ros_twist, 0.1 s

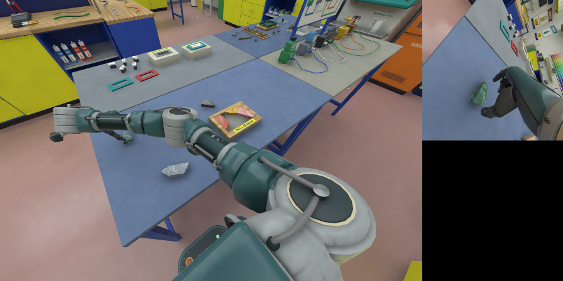R 678 30 53, -9 -34 -94, 97 -25 0, 50, tips 15 2 125, 15 92 126, 6 43 74, -10 40 66, -21 39 60. Base. Camera 114 -45 544, 48 -35 -81, -59 -81 0

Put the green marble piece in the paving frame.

twist: {linear: {x: 0.005, y: -0.001, z: -0.079}, angular: {x: 0.00, y: 0.00, z: 0.00}}
gripper: {position: 0.048}
thumb: {thumb_x: 0.000, thumb_y: 0.000, thumb_z: 0.000}
index: {index_x: 0.000, index_y: 0.000, index_z: 0.000}
middle: {middle_x: 0.000, middle_y: 0.000, middle_z: 0.000}
ring: {ring_x: 0.000, ring_y: 0.000, ring_z: 0.000}
little: {little_x: 0.000, little_y: 0.000, little_z: 0.000}
cmd_vel: {linear: {x: 0.000, y: 0.000}, angular: {z: 0.00}}
